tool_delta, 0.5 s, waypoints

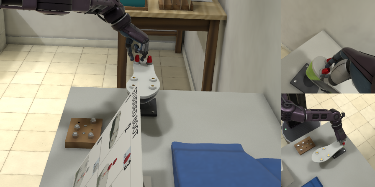R 11 531 1387, 0 100 0, 100 0 1, 10, tips 13 24 105, 13 55 105, 5 37 60, -8 33 54, -18 33 48. Base. Camera 1499, 2 43 90, 100 -4 0

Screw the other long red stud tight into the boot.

R500500500499500500490t495514499i506486497m500500500r500500500l500500500 B500500500
